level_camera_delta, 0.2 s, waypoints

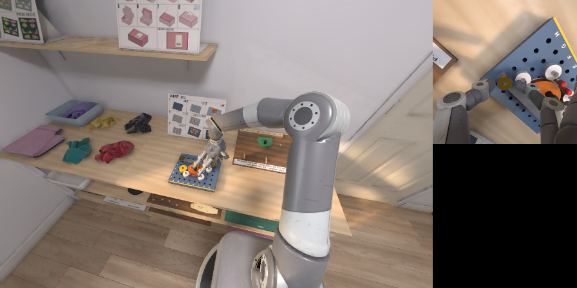R -9 686 505, -3 100 -2, -83 -4 -55, 35, tips 0 -30 176, 30 124 157, 0 28 178, -30 122 159. Base. Camera 758, 0 72 69, 100 0 0

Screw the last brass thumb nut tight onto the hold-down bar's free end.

R500501500500404500490t500505500i500500500m500494499r500502498 B500500500
